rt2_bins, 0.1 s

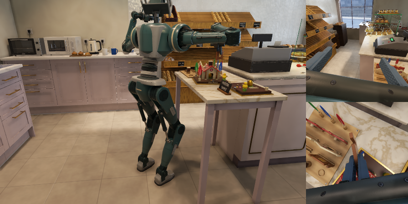R 430 -295 1074, 50 5 -86, 10 -100 0, 7. L 363 352 1353, 91 -39 -12, -41 -88 -24, 110. Base. Camera -1009 -1085 1226, 64 69 -34, 73 -68 -1

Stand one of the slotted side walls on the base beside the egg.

0 122 109 124 128 128 116 239 128 128 128 128 128 128 0 128 128 128
